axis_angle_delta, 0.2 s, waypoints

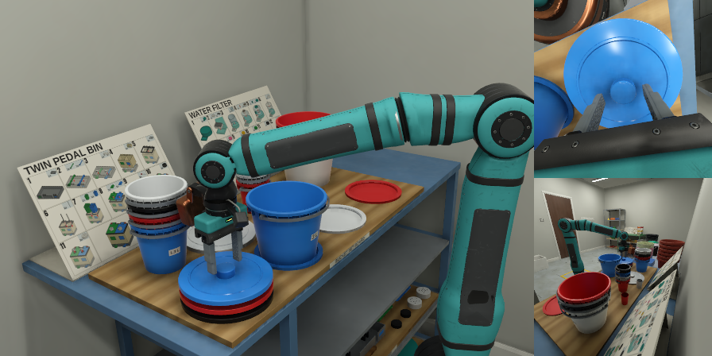R 483 249 103, 0 0 -100, 14 99 0, 62. Camera -248 1043 722, 56 -74 -37, -80 -59 -4

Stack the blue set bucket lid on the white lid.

position: 0.0 0.0 -1.5; rotation: 0.07 -0.13 -0.99 0.3
